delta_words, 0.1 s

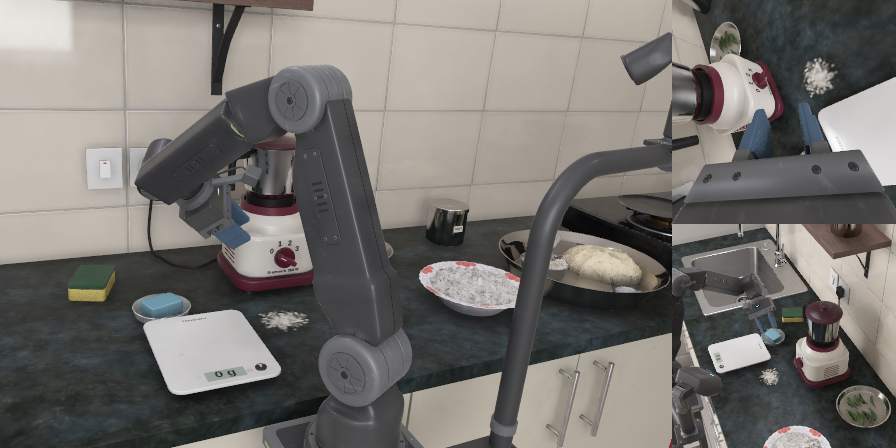R -136 381 1026, 57 70 43, 17 41 -90, 36. Camera 551, 3 33 94, 100 -8 0

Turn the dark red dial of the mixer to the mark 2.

R right 26 down 21 away 4 tipaway 15 cw 9 tipleft 2
